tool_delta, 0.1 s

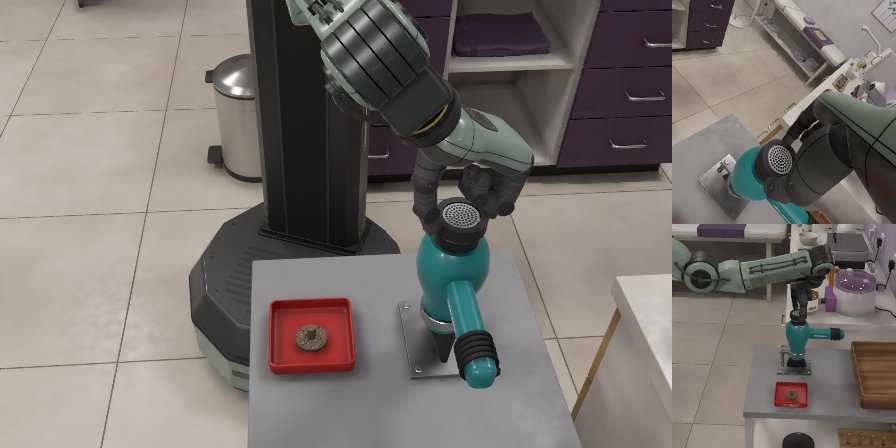R 140 512 563, 0 100 0, 93 0 36, 33, tips 20 21 148, 20 93 150, 8 54 76, -13 52 68. Base. Camera 747, 0 68 73, 100 0 0

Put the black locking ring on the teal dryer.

R500499503500500519485t501515497i502484498m500499501r500499500 B500500500
